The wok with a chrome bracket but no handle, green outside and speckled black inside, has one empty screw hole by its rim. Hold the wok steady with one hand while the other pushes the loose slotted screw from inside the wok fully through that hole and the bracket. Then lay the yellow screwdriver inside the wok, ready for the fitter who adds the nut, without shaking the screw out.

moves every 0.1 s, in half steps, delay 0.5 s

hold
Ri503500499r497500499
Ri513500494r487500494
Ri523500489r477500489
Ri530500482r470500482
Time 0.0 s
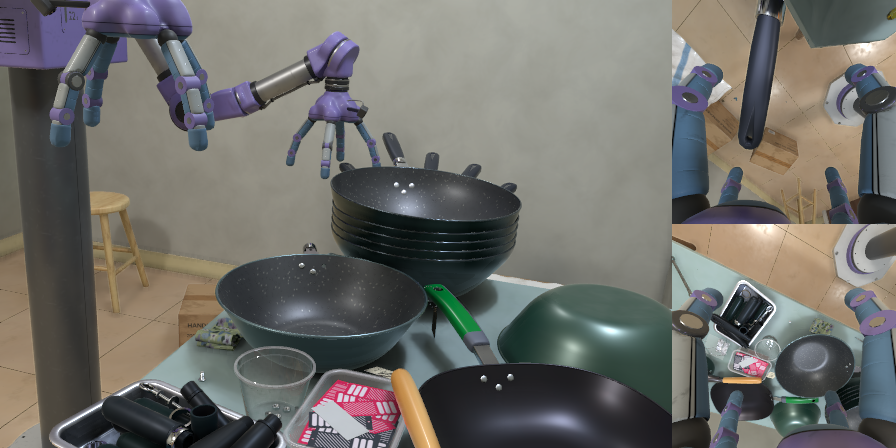C516 R441531459500600500560500580196t500390679i609500679m500609679r391500679 L502580655500600500484500401196t500610679i610500679m500390679r390500679

Ri521500487r479500487
Ri514500489r486500489
hold
Ri503500497r497500497
Rt500501500i502500498m500498500r498500498
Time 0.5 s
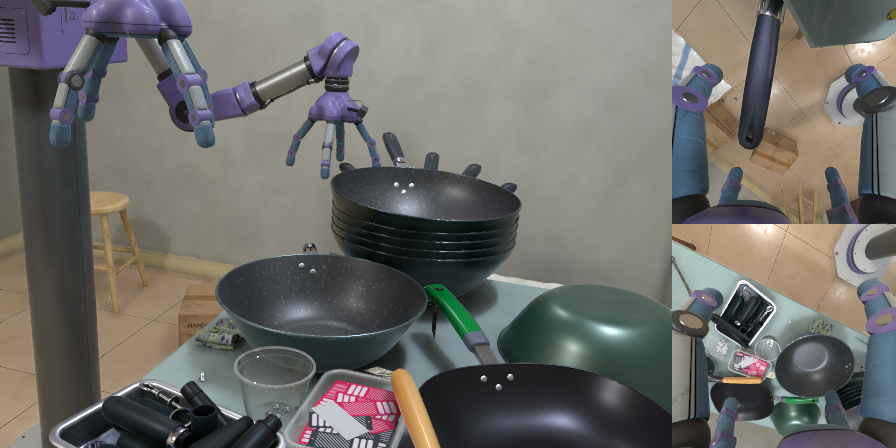C516 R441531459500600500560500580196t500390679i637500665m500609679r363500665 L502580655500600500484500401196t500610679i610500679m500390679r390500679

Rt500506501i498500501m500492502r502500501
Rt500529508i484500512m500481505r516500512
Rt500529507m500481504
Rt500529505i484500511m500481504r516500511
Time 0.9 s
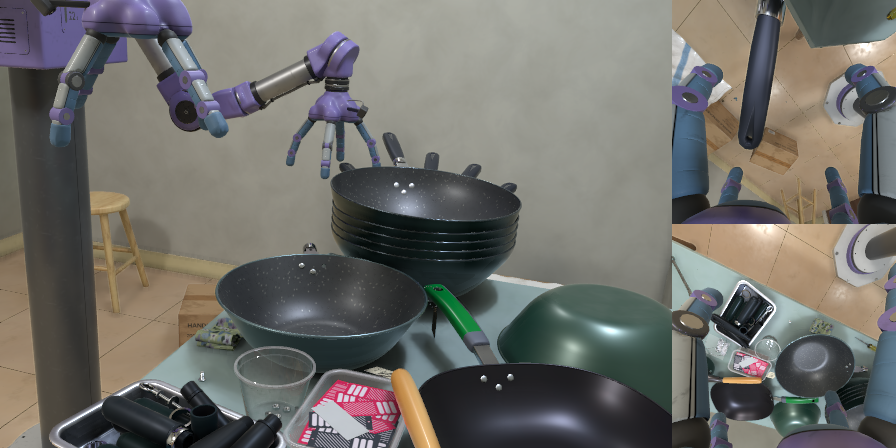C516 R441531459500600500560500580196t500390679i646500658m500609679r354500658 L502580655500600500484500401196t500610679i610500679m500390679r390500679

Rt500530501i483500510m500481502r517500510
Rt500529500i483500509m500481502r517500509
Rt500529497i482500508m500481501r518500508
Rt500527495i482500507m500482500r518500507
Rt500526493i482500506m500483499r518500506
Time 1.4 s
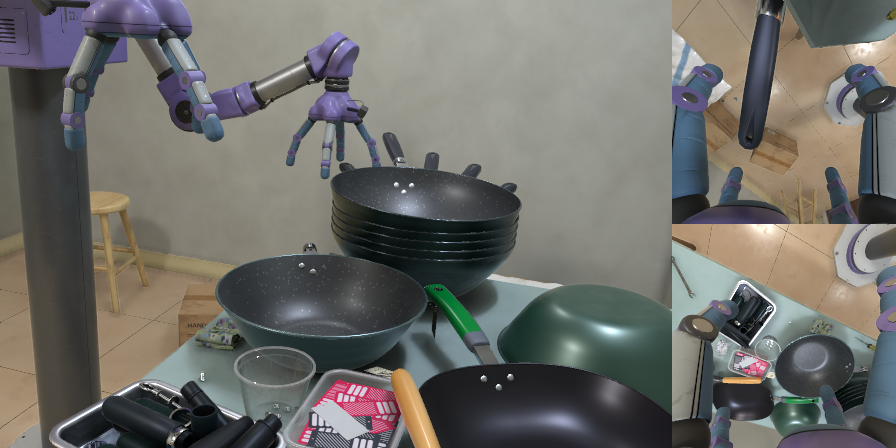C516 R441531459500600500560500580146t500422687i630500669m500588684r370500669 L502580655500600500484500401196t500610679i610500679m500390679r390500679

Rt500519495i481500505m500484499r519500505
Ri481500504m500486499r519500504
Rt500504499i481500503m500487499r519500503
Ri481500502m500487498r519500502 Lt500499500i499500500m500501500r501500500
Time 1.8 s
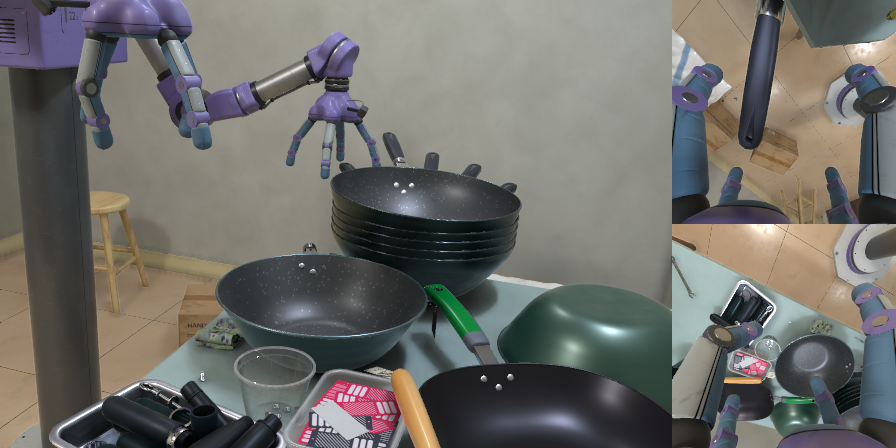C516 R441531459500600500560500580092t500456685i611500679m500567686r389500679 L502580655500600500484500401196t500610679i610500679m500390679r390500679

R502510501501508498500i481500501m500487498r519500501 L497496505502504492500t500488500i488500500m500512500r512500500
R506526502502520494500i481500500m500487498r519500500 L494492517506512479500i488500500m500512500r512500500
R508536502502528492500i481500499m500488498r519500499 L490488522508516469500t500490500i489500500m500511500r511500500
R510536503502530492500i481500498m500488497r519500498 L492490523507516467500t500494500i489500500m500511500r511500500
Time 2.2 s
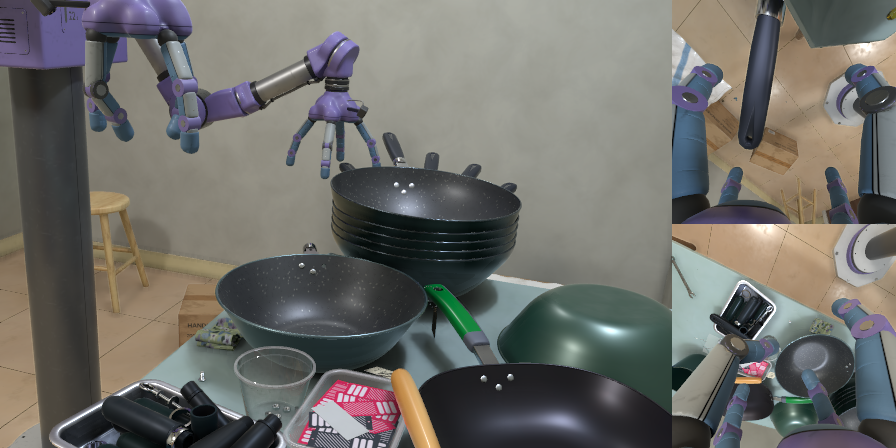C516 R441531459500600500560500580047t500480679i585500685m500546684r415500685 L502580655500600500484500401196t500610679i610500679m500390679r390500679

R510538503502530492500i482500497m500489497r518500497 L494492521507514467500t500495500i489500500m500511500r511500500
R508538502501530490500i484500497r518500496 L496494522507514467500t500495500i489500500m500511500r511500500
R508538500501530490500i486500498r518500495 L497494520507514467500t500493500i489500500m500511500r511500500
R510536503502530492500i487500498r517500494 L497494520507512467500t500492500i489500500m500511500r511500500
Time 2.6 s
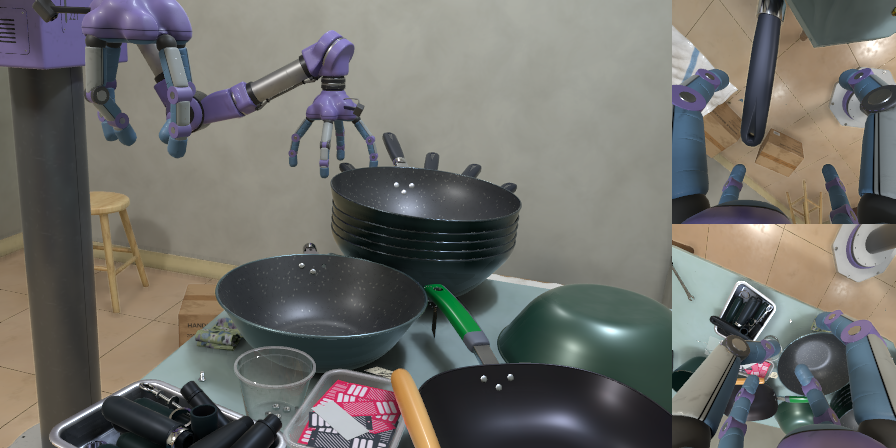C516 R441535460503600501568498573033t500480679i564500686m500533682r436500686 L501579658511599502479505402177t500598679i598500679m500402679r402500679

R510536503502530492500i487500498r517500493 L497496518507512467500t500492500i489500500m500511500r511500500
R510536503503530490500i487500497r516500493 L496498515507512465500t500491500i489500500m500511500r511500500
R510538503503530490500i490500497r516500492 L495498513507510465500t500491500i488500500m500512500r512500500
R510538503502530492500r515500491 L495500513505510466500t500491500i488500500m500512500r512500500
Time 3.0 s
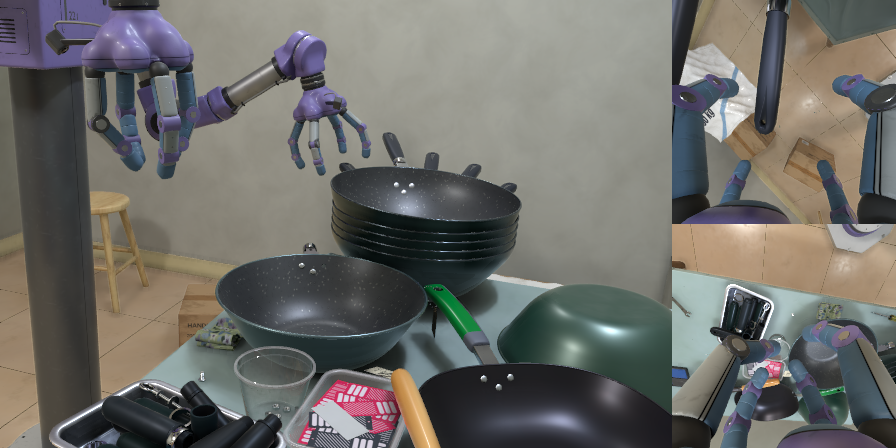C516 R443543460509600501582492556021t500480679i542500683m500521679r459500682 L501577662535594505471516406157t500591679i585500679m500415679r415500679

R508536500502530492500r515500490 L495500513504510468500t500491500i488500500m500512500r512500500
R508536500503530490500r514500490 L493500511506510469500t500489500i488500500m500512500r512500500
R508536500503530490500r513500489 L492500508506508469500t500489500i495500500m500505500r505500500
R508536502504528491500r513500488 L490500508504508468500t500488500i495500500m500505500r505500500
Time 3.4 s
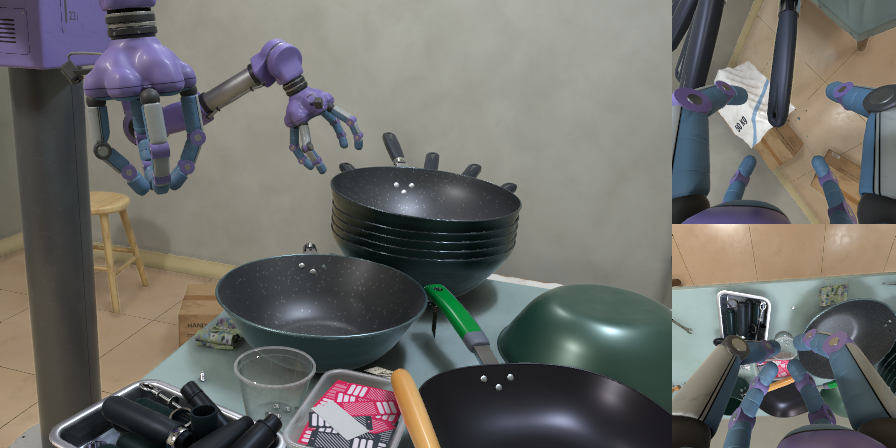C516 R446552460516599500593485533021t500480679i525500680m500520679r482500673 L501575666560580505468530410128t500578679i569500679m500431679r431500679

R506536502504528491500r512500488 L488502505504508470500t500496500i498500500m500502500r502500500
R506536502503530490500r511500487 L487502501504508470500t500492498i484500496m500516496r516500496
R506536502503530490500r510500487 L488502499504510470500t500494500i499500500m500501500r501500500
R506534502504530491500r510500487 L486502498502510469500t500490498i489500497m500511497r511500497
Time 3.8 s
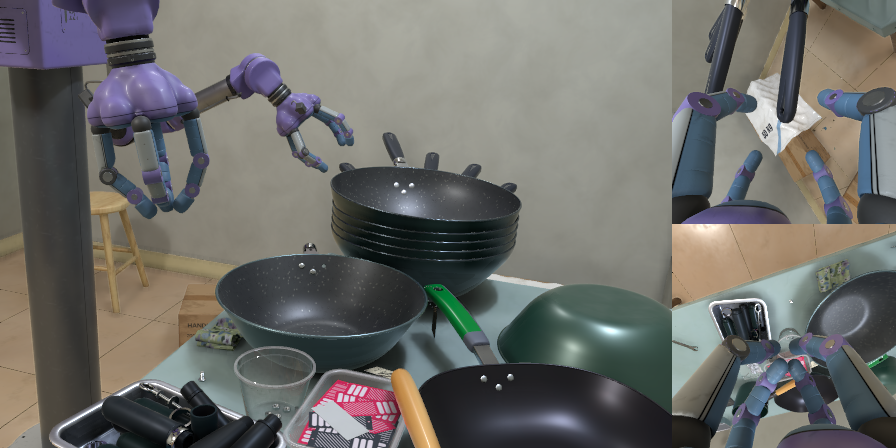C516 R448560460522598497597478511021t500480679i523500679m500520679r500500660 L500575668577564503470540413102t500565679i556500679m500444679r444500679

R504534501504530491500r509500486 L485502496501510471500t500499500i506500501m500494501r494500501
R504534501504528491500r508500486 L483504494501512471500
R504534501503528488500r507500486 L482506489501512471500
R504534501503530488500r504500489 L481508485499514473500t500501501
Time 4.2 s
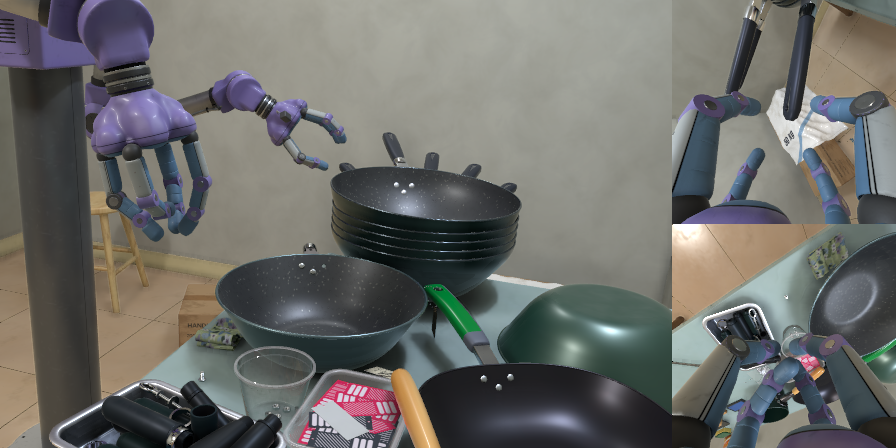C516 R449566461527596495596473492020t500480679i523500679m500520679r513500646 L498575669588548500474548416085t500556678i548500677m500452677r452500677

R502534501505528489500r502500491 L482510481499516473500
R502534501505528489500r500500493 L481510478499518473500
R500534500505528489500r499500494 L478512472498518475500
R502532501505530489500r499500495 L476514465498522475500
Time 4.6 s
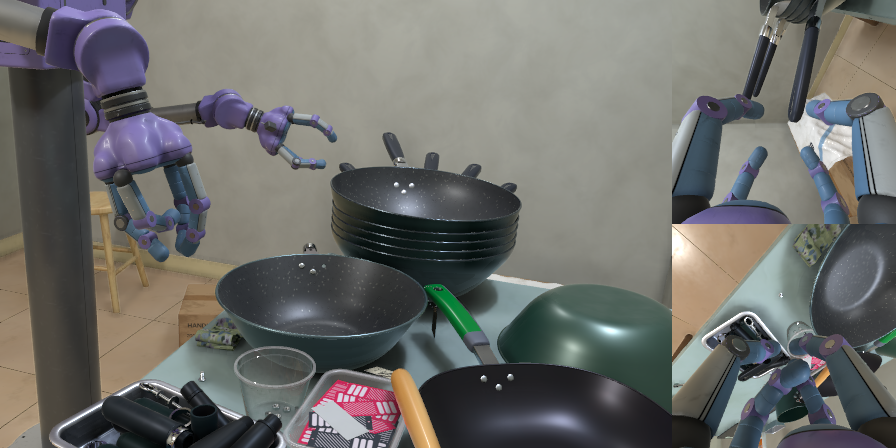C516 R450574461532594492590467470020t500480679i523500679m500520679r524500629 L495575667595529493478554418085t500553678i551500678m500449678r449500678

R500532500505530489500 L476516459498526477500
R498532499505528489500r500500498 L475518454498528477500
R496532499505528489500 L478518449495530478500
R496530499505528487500 L480520443495532480500
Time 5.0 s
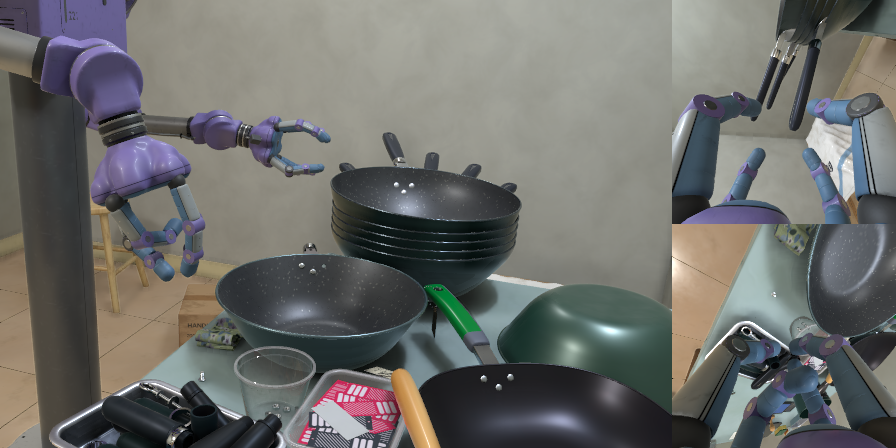C516 R451582461539591487576461448020t500480679i523500679m500520679r526500617 L491576661598508481480557420087t500554679i553500678m500447678r447500678

R498530501505528487500 L483520440496534482500
R496530501505528487500 L486520436498536485500
R496528501507528487500 L491520433497538487500
R495528503508526486500 L493522432499538487500
